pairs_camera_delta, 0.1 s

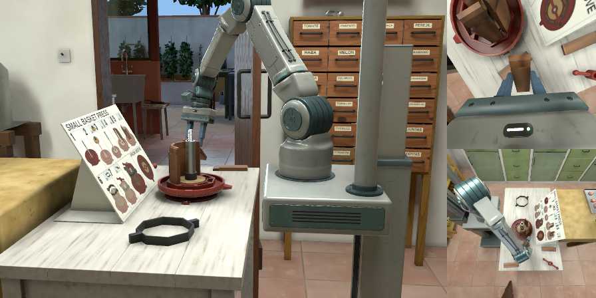R -102 -23 1668, -15 99 -5, -88 -11 45, 37. Base. Camera 456, 0 -98 -21

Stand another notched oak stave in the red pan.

position x=+24 y=-8 z=-19 rotation rx=-8.4 ry=+3.0 rz=+5.2 grip=-10 | base forward=+0 left=+0 turn_left=+0.0
